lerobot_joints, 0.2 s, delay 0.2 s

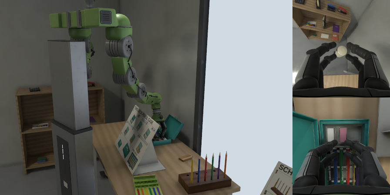R joints -21 17 23 34 132 107 13, 482 -109 800, -14 -31 -94, -92 40 1, 16, tips 19 -16 147, 18 16 147, -18 16 147, -18 -16 147. L joints 55 -2 72 84 129 135 -120, 380 622 1321, 42 61 -67, 90 -35 25, 25, tips 18 21 147, 18 -20 147, -18 -20 147, -18 20 147. Torso joints 840. Base. Camera -743 -1280 1489, 66 71 -24, 73 -68 0
{"right_j1.pos": -20.7, "right_j2.pos": 16.7, "right_j3.pos": 22.6, "right_j4.pos": 34.4, "right_j5.pos": 132.4, "right_j6.pos": 106.7, "right_j7.pos": 12.7, "right_grip.pos": 13, "right_thumb_x.pos": 18.6, "right_thumb_y.pos": -16.2, "right_thumb_z.pos": 146.6, "right_index_x.pos": 18.4, "right_index_y.pos": 16.1, "right_index_z.pos": 146.9, "right_middle_x.pos": -18.4, "right_middle_y.pos": 16.3, "right_middle_z.pos": 147.1, "right_ring_x.pos": -18.4, "right_ring_y.pos": -16.1, "right_ring_z.pos": 146.6, "left_j1.pos": 54.6, "left_j2.pos": -2.1, "left_j3.pos": 71.7, "left_j4.pos": 84.4, "left_j5.pos": 129.2, "left_j6.pos": 134.7, "left_j7.pos": -120.3, "left_grip.pos": 20, "left_thumb_x.pos": 18.4, "left_thumb_y.pos": 20.5, "left_thumb_z.pos": 146.8, "left_index_x.pos": 18.4, "left_index_y.pos": -20.5, "left_index_z.pos": 146.8, "left_middle_x.pos": -18.4, "left_middle_y.pos": -20.5, "left_middle_z.pos": 146.8, "left_ring_x.pos": -18.4, "left_ring_y.pos": 20.4, "left_ring_z.pos": 146.8, "t1.pos": 840.4, "forward.pos": 0.0, "left.pos": 0.0, "turn_left.pos": 0.0}

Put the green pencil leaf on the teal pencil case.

{"right_j1.pos": -15.7, "right_j2.pos": 1.3, "right_j3.pos": 37.7, "right_j4.pos": 44.5, "right_j5.pos": 125.7, "right_j6.pos": 120.3, "right_j7.pos": 5.6, "right_grip.pos": 46, "right_thumb_x.pos": 18.6, "right_thumb_y.pos": -37.2, "right_thumb_z.pos": 146.7, "right_index_x.pos": 18.4, "right_index_y.pos": 37.1, "right_index_z.pos": 146.9, "right_middle_x.pos": -18.4, "right_middle_y.pos": 37.4, "right_middle_z.pos": 147.1, "right_ring_x.pos": -18.4, "right_ring_y.pos": -37.2, "right_ring_z.pos": 146.7, "left_j1.pos": 54.6, "left_j2.pos": -2.2, "left_j3.pos": 71.8, "left_j4.pos": 84.4, "left_j5.pos": 129.1, "left_j6.pos": 134.8, "left_j7.pos": -120.4, "left_grip.pos": 20, "left_thumb_x.pos": 18.4, "left_thumb_y.pos": 20.8, "left_thumb_z.pos": 147.1, "left_index_x.pos": 18.4, "left_index_y.pos": -20.8, "left_index_z.pos": 146.9, "left_middle_x.pos": -18.4, "left_middle_y.pos": -20.8, "left_middle_z.pos": 146.9, "left_ring_x.pos": -18.4, "left_ring_y.pos": 20.7, "left_ring_z.pos": 146.9, "t1.pos": 840.3, "forward.pos": 0.0, "left.pos": 0.0, "turn_left.pos": 0.0}
